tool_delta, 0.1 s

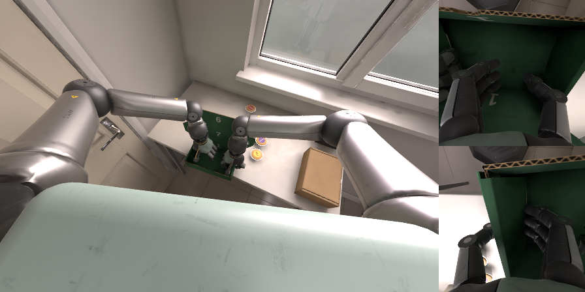R 69 726 281, -1 100 0, -94 -1 34, 38, tips 0 -25 144, 23 30 146, 0 30 146, -23 30 146. L -71 704 338, 6 100 1, -93 6 35, 40, tips 0 30 145, 23 -28 146, 0 -28 146, -23 -28 147. Base. Head 7 61. Camera 754, 0 88 48, 100 0 0

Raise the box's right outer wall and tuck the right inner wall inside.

R500501502500500500481t500507498i500495499m500495499r500495499 L500499501500500500501t500500500i500500500m500499500r500500500 B500500500
